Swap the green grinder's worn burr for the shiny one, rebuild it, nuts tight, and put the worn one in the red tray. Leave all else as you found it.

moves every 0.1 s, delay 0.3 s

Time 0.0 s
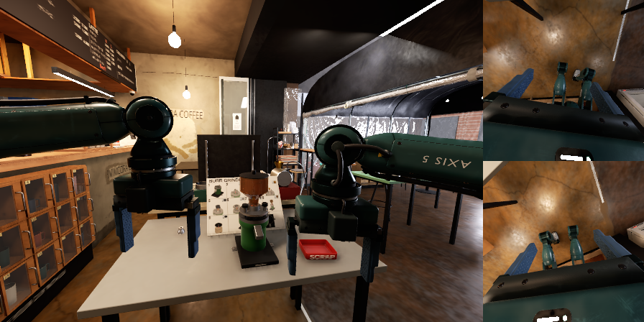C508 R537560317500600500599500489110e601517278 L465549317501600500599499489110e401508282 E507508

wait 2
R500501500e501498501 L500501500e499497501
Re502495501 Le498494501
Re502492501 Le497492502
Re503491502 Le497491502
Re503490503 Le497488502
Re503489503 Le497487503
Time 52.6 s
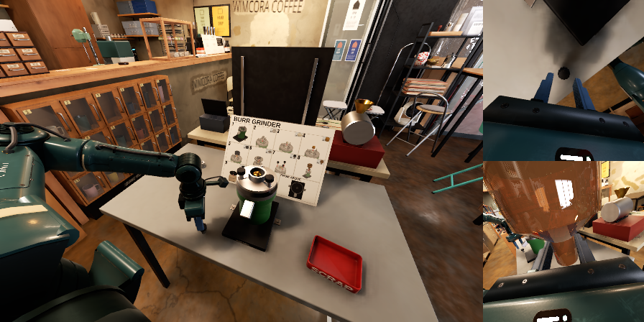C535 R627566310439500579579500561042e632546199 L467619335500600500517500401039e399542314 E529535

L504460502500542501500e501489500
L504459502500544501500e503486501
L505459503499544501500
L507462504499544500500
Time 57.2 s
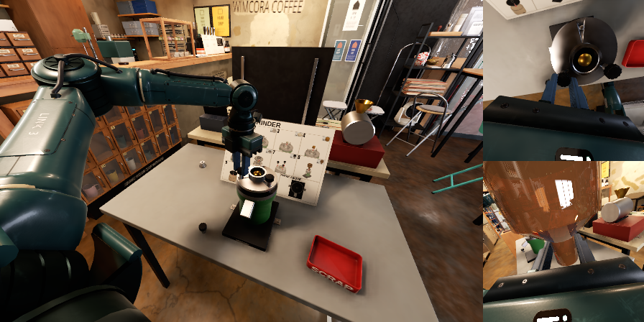C535 R627566310439500579579500561042e632546199 L499580351499600498577499436024e430518328 E529535

L501500504502446500500e503490497
L501500504502446501500e504491498
L501500504502445501500e502499500
L500500504502445501500e501502501
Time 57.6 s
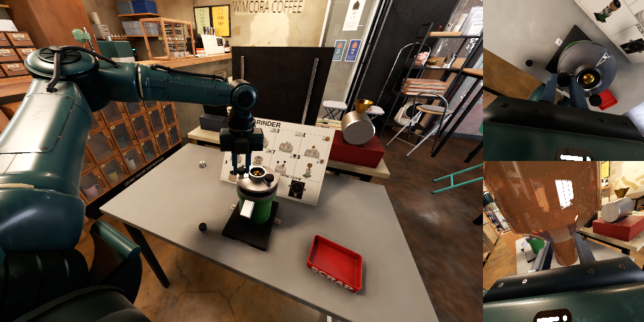C535 R627566310439500579579500561042e632546199 L500580351500600498599500515024e430515327 E529535

L500500503501445501500e502497499
L500500503501449500500
L499500503501468500500
hold
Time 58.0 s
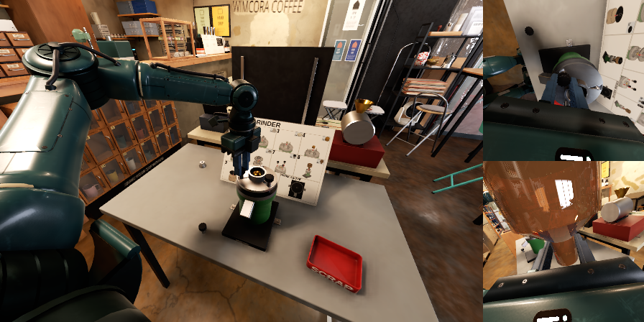C535 R627566310439500579579500561042e631546199 L500580351500600499556500583024e430514327 E529535

hold
hold
L500500500500500500500
hold
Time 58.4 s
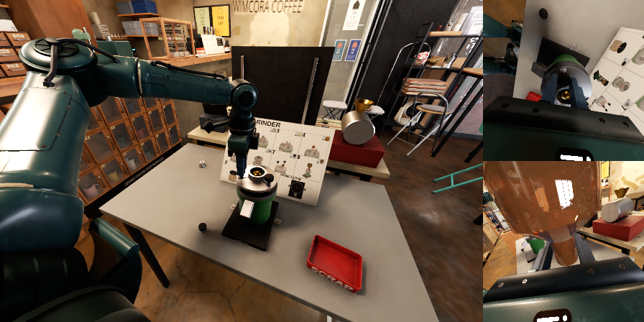C535 R627566310439500579579500561042e631546199 L500580351501600499520501598024e431512326 E529535

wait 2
L499500501501523500510
L498500502501546500509
L498501501500554501500e498506502
L500500500500554501500
L501500500500554500500
